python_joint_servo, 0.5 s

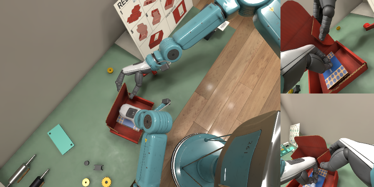R joints 114 42 -125 100 130 3 31, 585 -61 126, -7 82 -58, 99 11 3, 22, tips 15 26 125, 21 63 126, 4 63 126. L joints 67 9 -65 98 22 -97 66, 540 -7 41, -2 -1 -100, -100 1 2, 0, tips 13 -46 122, 22 -45 123, 5 -49 124. Torso joints 222. Base. Camera 447 112 770, 13 -29 -95, -91 -42 0
right.servo_j([1.983, 0.728, -2.190, 1.751, 2.270, 0.051, 0.538])
right.gripper.move(0.022)
right.move_thumb(0.015, 0.026, 0.125)
right.move_index(0.021, 0.063, 0.126)
right.move_middle(0.004, 0.063, 0.126)
left.servo_j([1.173, 0.159, -1.136, 1.703, 0.387, -1.693, 1.160])
left.gripper.move(0.000)
left.move_thumb(0.013, -0.046, 0.122)
left.move_index(0.022, -0.045, 0.123)
left.move_middle(0.005, -0.049, 0.124)
torso.move(0.222)
base.move(0.000, 0.000, 0.000)

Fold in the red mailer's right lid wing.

right.servo_j([2.098, 0.625, -2.368, 1.784, 2.400, 0.222, 0.568])
right.gripper.move(0.006)
right.move_thumb(0.015, 0.037, 0.123)
right.move_index(0.021, 0.056, 0.123)
right.move_middle(0.004, 0.060, 0.124)
left.servo_j([1.158, 0.165, -1.148, 1.690, 0.379, -1.675, 1.161])
left.move_thumb(0.018, -0.065, 0.113)
left.move_index(0.019, -0.034, 0.118)
left.move_middle(0.005, -0.042, 0.121)
